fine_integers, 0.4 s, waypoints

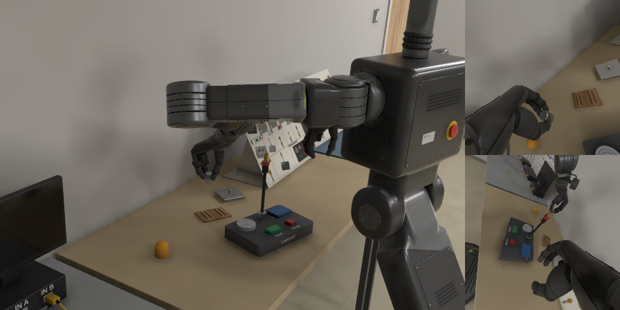R 319 -99 223, 0 0 -100, 39 92 0, 40, tips 15 19 124, 24 74 125, 6 74 126, -10 40 66, -21 39 59. L 432 248 192, 1 0 -100, -97 -24 -1, 13, tips 16 -32 124, 24 -62 125, 6 -59 126, -10 -43 56, -22 -42 51. Base. Camera -694 1148 799, 70 -62 -35, -65 -76 5
31938,-9903,22336,6323,30748,-37,4036,1496,1875,12413,2410,7423,12524,583,7399,12553,-968,4044,6589,-2131,3868,5947,43193,24841,19248,-24713,19299,-64,1319,1566,-3221,12412,2366,-6161,12518,553,-5920,12553,-1026,-4271,5590,-2211,-4214,5053,0,0,0

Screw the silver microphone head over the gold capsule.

31949,-9918,22337,6324,30745,-32,4049,1483,1805,12410,2409,7431,12522,581,7407,12550,-969,4040,6531,-2061,3871,5890,38260,15810,26289,-25055,18974,60,4,1656,-4862,11896,2286,-5398,12310,551,-5097,12181,-967,-4143,5634,-2158,-4171,5070,-37,-27,0
